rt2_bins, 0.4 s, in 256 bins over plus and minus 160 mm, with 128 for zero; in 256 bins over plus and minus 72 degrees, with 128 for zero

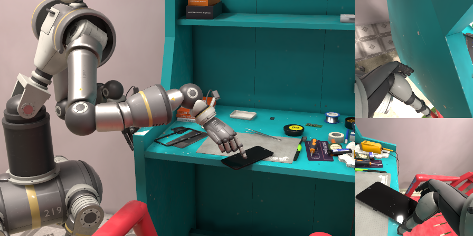R 509 -608 794, 38 7 -92, 18 -98 0, 61, tips 12 -10 103, 13 89 104, 5 37 63, -8 34 55, -18 33 50. L 356 -233 726, -15 -90 -41, -48 -30 83, 81, tips 13 10 103, 18 -89 104, 3 -89 105, -11 -90 102, -24 -88 86. Camera -230 -1834 1407, 39 86 -34, 90 -43 -3

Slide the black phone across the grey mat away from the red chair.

0 130 129 108 128 128 128 62 128 128 128 128 128 128 128 128 128 128 128 128 128 128 128 128 128 128 128 128 128 0 128 128 128 128 128 128 128 128 128 128 128 128 128 128 128
